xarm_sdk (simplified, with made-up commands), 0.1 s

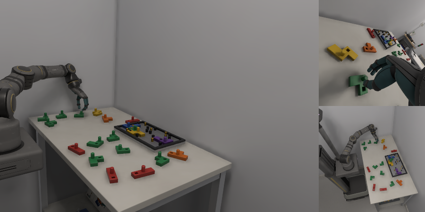R 494 311 52, -3 8 -100, 31 -95 -8, 22, tips 12 22 104, 20 57 105, 6 57 105. Base. Camera -58 -972 435, 64 73 -25, 76 -64 7
arm.set_servo_cartesian([493.6, 311.4, 51.8, -175.3, 0.0, 18.2])
arm.set_gripper_position(237)
arm.move_thumb(12.1, 21.9, 104.4)
arm.move_index(20.0, 56.8, 105.1)
arm.move_middle(5.8, 57.1, 105.0)
base.move(0.0, 0.0, 0.0)

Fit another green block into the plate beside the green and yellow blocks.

arm.set_servo_cartesian([493.0, 311.3, 48.1, -175.2, 0.0, 18.3])
arm.set_gripper_position(217)
arm.move_thumb(12.6, 24.8, 104.4)
arm.move_index(20.0, 54.8, 105.1)
arm.move_middle(5.8, 54.7, 105.0)
